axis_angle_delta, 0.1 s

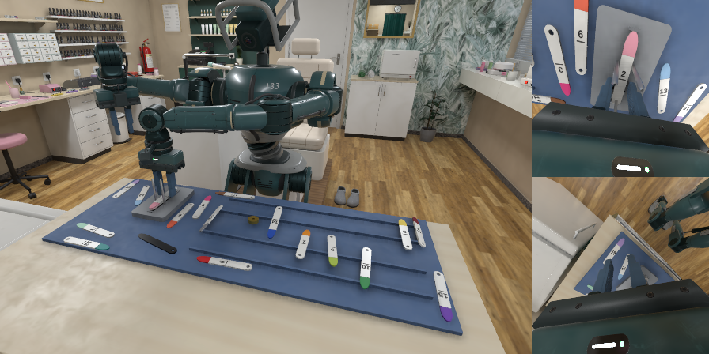R 341 -342 182, 0 0 -100, -81 59 0, 27. L 428 -163 43, 0 0 -100, -1 -100 0, 26. Base. Camera 1073 310 442, -87 -25 -43, -27 96 0

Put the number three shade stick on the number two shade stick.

right position: 0.0 0.0 0.0
left position: 0.0 0.9 2.2; rotation: -0.01 0.00 1.00 2.5
base: 0.0 0.0 0.0
